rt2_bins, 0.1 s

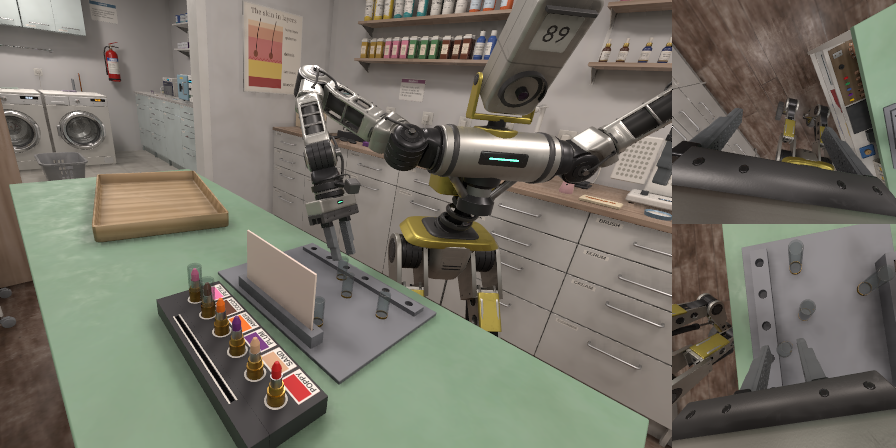R 230 -370 73, 30 30 -91, 71 -70 0, 36. L 337 222 305, 0 0 -100, 0 -100 0, 110. Base. Camera 884 -457 398, -92 9 -37, 6 99 9

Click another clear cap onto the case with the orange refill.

0 128 128 123 128 128 128 171 128 128 128 128 128 128 0 128 128 128
